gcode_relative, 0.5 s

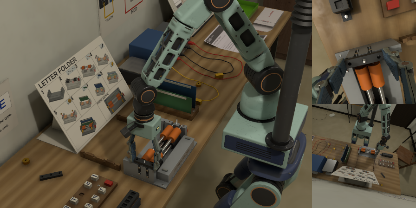R 316 305 94, 0 1 -100, 100 0 0, 77. Base. Camera -250 1302 1150, 38 -72 -58, -89 -46 0

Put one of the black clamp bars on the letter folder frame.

G91 G1 X0.1 Y0.2 Z-4.8 A-0.4 B-0.1 C0.5 S90.4
